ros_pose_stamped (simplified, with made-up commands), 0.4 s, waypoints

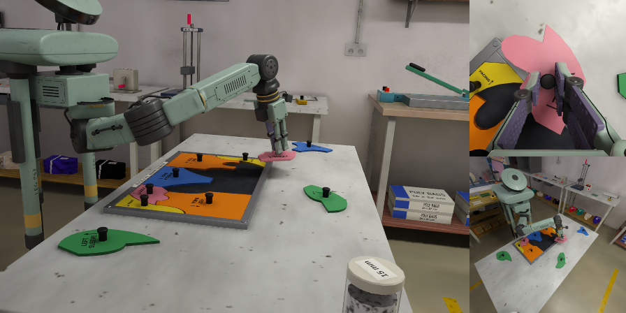R 769 149 91, 19 27 -94, 82 -58 0, 18. Base. Camera 999 -1068 387, -28 92 -26, 95 30 4
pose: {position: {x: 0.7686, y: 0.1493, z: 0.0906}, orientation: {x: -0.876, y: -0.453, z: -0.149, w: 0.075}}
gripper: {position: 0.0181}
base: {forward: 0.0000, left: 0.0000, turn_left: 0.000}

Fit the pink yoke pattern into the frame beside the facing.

pose: {position: {x: 0.7245, y: 0.1420, z: 0.0904}, orientation: {x: -0.721, y: -0.673, z: -0.124, w: 0.112}}
gripper: {position: 0.0154}
base: {forward: 0.0000, left: 0.0003, turn_left: 0.000}
